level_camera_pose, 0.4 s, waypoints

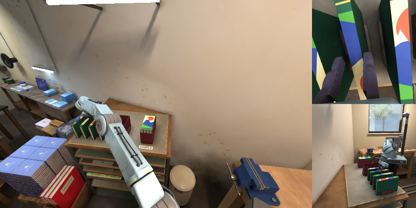R -456 583 738, 4 92 40, 99 1 -13, 31. Camera 736, 0 52 85, 100 0 0
R386646435504592540599501487031

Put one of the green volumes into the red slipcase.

R386649435504592540599501487000
